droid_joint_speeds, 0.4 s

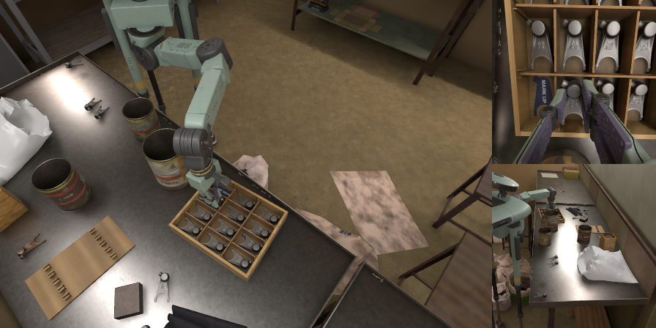R joints -51 110 97 69 77 88 -68, 843 200 64, 9 12 -99, 78 -62 -1, 21. Torso joints 609. Base. Camera 1266 256 840, -57 6 -82, 11 99 -1

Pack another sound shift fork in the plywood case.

[-0.01, -0.06, 0.04, 0.06, 0.04, -0.07, -0.04, 0.86, 0.000, 0.000, 0.000, 0.000]
